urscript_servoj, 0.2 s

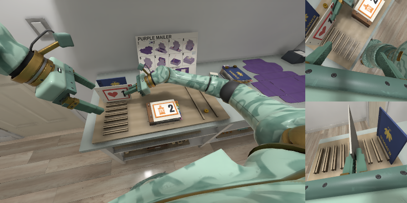R joints 66 39 -69 92 -80 43 -67, 551 -36 121, 20 89 -42, 98 -20 4, 4. L joints 121 44 -96 121 130 -73 16, 416 68 266, 8 -46 -88, -99 -17 0, 110. Torso joints 296. Base. Head -21 51. Camera 154 -27 505, 58 -22 -78, -36 -93 0
servoj([1.1451, 0.6827, -1.1977, 1.6084, -1.3879, 0.7582, -1.1773]) # right
rq_move(245) # right
servoj([2.1070, 0.7677, -1.6747, 2.1178, 2.2734, -1.2750, 0.2824]) # left
rq_move(0) # left
set_torso([0.296])
set_base([0.000, 0.000, 0.0000])
set_head([-0.3662, 0.8941])

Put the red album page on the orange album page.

servoj([1.1757, 0.8004, -1.1527, 1.6944, -1.3456, 0.8305, -1.1840]) # right
rq_move(255) # right
servoj([2.1072, 0.7673, -1.6750, 2.1182, 2.2728, -1.2750, 0.2834]) # left
set_base([0.000, 0.000, 0.0003])
